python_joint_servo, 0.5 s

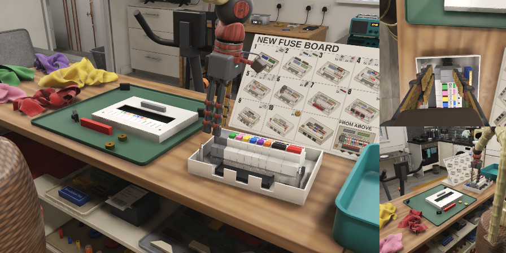R joints 22 24 24 81 3 55 -135, 604 -213 110, -7 7 -100, 93 37 -3, 48. Torso joints 248. Base. Camera 24 -811 480, 58 70 -42, 77 -64 0
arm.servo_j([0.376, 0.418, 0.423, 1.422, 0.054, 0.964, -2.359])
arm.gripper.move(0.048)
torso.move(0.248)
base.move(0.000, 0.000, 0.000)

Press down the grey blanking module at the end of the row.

arm.servo_j([0.374, 0.444, 0.442, 1.418, 0.053, 0.921, -2.358])
arm.gripper.move(0.028)
